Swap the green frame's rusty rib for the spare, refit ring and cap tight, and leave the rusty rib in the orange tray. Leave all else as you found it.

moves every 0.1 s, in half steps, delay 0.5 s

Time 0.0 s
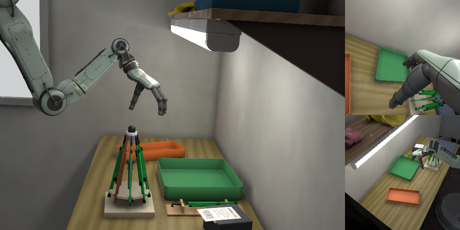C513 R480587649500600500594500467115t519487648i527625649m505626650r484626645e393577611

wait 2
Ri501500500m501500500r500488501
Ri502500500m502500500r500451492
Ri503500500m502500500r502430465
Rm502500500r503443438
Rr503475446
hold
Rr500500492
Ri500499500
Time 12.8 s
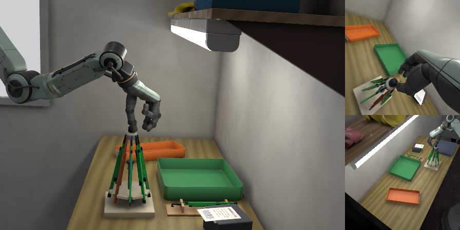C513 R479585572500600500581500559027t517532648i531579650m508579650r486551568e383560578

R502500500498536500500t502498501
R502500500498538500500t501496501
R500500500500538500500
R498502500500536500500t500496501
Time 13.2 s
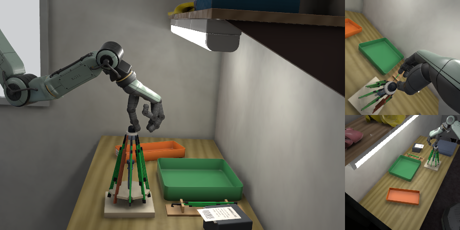C513 R481585572500600500594500534023t519537647i531579650m508579650r486551568e380563581

R498502500498536500500t500495502
R496500500498536500500t500494502
R494500501500536500500
R494502501500536500500t500494501
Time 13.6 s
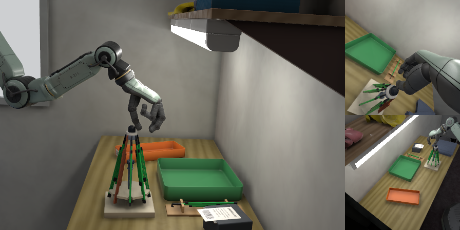C513 R482585572500600500600500507023t522537647i531579650m508579650r486551568e378566585

R492502501498536500500t499494501
R490500499498536500500t499494501
R490500499498536500500
R488500499500536500500t498494500
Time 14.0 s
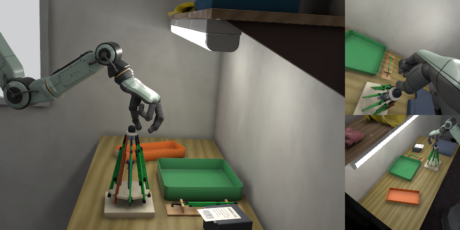C513 R482585572500600500598500479024t522536648i531579650m508579650r486551568e377567589

R488500499500536502500t497495500
R488500497498536502500
R488500497498536500500t496497500
R486500500500534500500
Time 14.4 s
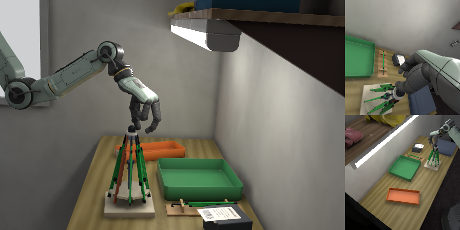C513 R481585572500600500588500453025t522534649i531579650m508579650r486551568e376568593

R486500498500534502500t496498500
R486498498500534502500t496499500
R486498498500530500500t496500500
R486500498498528500500
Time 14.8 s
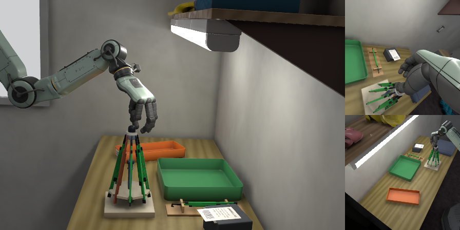C513 R479585571500600500571500430029t522531649i531579650m508579650r486551568e377567596

R486500498498526500500t497502500
R487500496500522502500
R489500495500518502500t498503500
R494500497500514500500t498504499
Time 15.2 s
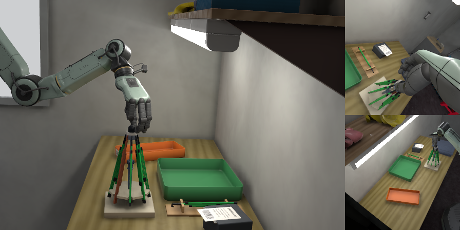C513 R476585571500600500550500413030t521530649i531579650m508579650r486551568e380566599

hold
Rt498505499
hold
Rt499505499
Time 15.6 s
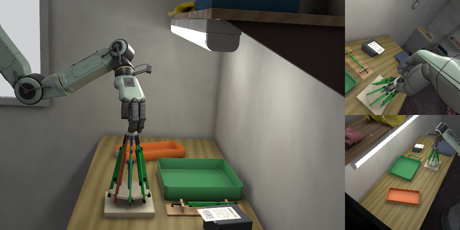C513 R473585571500600500531500405030t520530649i531579650m508579650r486551568e381565600

Rt499506499
hold
R498500496500500500500
R495500495t500506499
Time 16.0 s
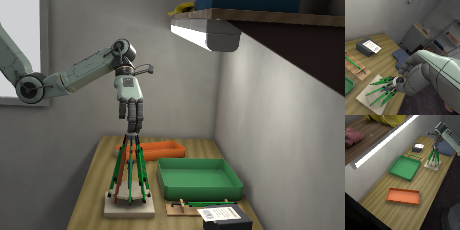C513 R472585571500600500525500403029t519531649i531579650m508579650r486551568e382564600

R493500493t500507498
R493500493
R493500491
R492500487
R492500487
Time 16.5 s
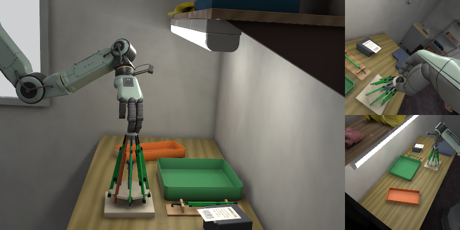C513 R472585571500600500525500403028t519532649i531579650m508579650r486551568e382564600

R494500487500502500500t500508498
R496500486t501508499
R498500486500504500500t502508499
R498500486500504500500t503508499
